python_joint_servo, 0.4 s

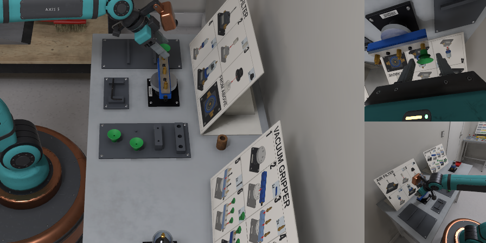R joints -13 -24 123 -16 42 25, 547 74 138, 65 -3 -76, 5 100 0, 54. Camera 343 -1339 1370, 13 66 -74, 99 -12 7
arm.servo_j([-0.235, -0.417, 2.150, -0.276, 0.734, 0.431])
arm.gripper.move(0.054)

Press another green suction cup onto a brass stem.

arm.servo_j([-0.202, -0.448, 2.131, -0.234, 0.774, 0.367])
